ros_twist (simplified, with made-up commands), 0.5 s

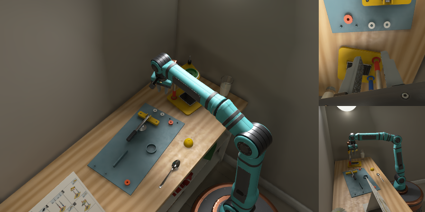R 699 132 246, 8 -9 -99, 79 61 1, 30. Base. Camera -181 640 1347, 56 -31 -77, -49 -87 0

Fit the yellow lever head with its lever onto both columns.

twist: {linear: {x: -0.004, y: 0.193, z: -0.190}, angular: {x: 0.11, y: 0.09, z: -0.27}}
gripper: {position: 0.030}
cmd_vel: {linear: {x: 0.000, y: 0.000}, angular: {z: 0.000}}
